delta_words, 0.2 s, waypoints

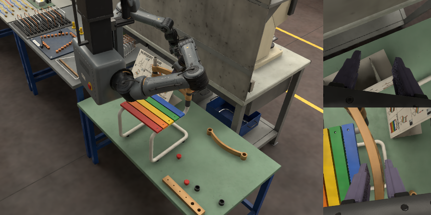R 116 1153 1612, -31 90 30, 71 0 70, 29. L 172 1269 1950, 37 93 4, 14 -1 -99, 55. Base. Camera 1593, 2 66 75, 100 -3 0

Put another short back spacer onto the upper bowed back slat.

R right 2 up 19 away 1 tipaway 0 L right 0 B501500500
